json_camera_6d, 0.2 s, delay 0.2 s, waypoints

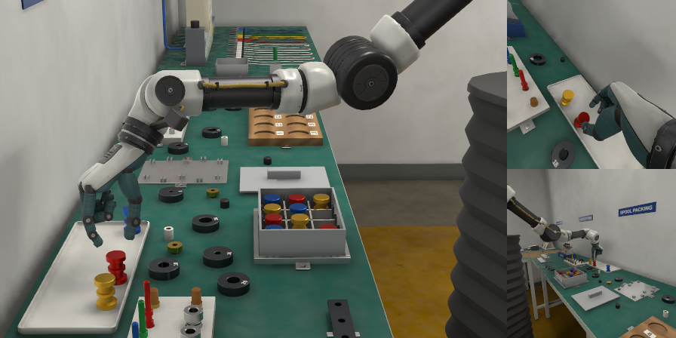R -212 100 1081, 8 98 16, -87 15 -47, 20, tips 15 23 124, 15 71 125, 6 43 74, -10 40 66, -22 39 59. Base. Camera 551, 0 -94 -35
{"arm": {"position": [-0.212, 0.100, 1.081], "rotation": [0.486, 0.098, -0.869, -0.870, 0.148, -0.470], "gripper": 0.020, "thumb": [0.015, 0.023, 0.124], "index": [0.015, 0.071, 0.125], "middle": [0.006, 0.043, 0.074], "ring": [-0.010, 0.040, 0.066], "little": [-0.022, 0.039, 0.059]}, "base": [0.000, 0.000, 0.000]}

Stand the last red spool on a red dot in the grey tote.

{"arm": {"position": [-0.212, 0.119, 1.089], "rotation": [0.485, 0.097, -0.869, -0.870, 0.149, -0.470], "gripper": 0.024, "thumb": [0.015, 0.019, 0.124], "index": [0.015, 0.074, 0.125], "middle": [0.006, 0.043, 0.074], "ring": [-0.010, 0.041, 0.065], "little": [-0.022, 0.039, 0.059]}, "base": [0.000, 0.000, 0.000]}
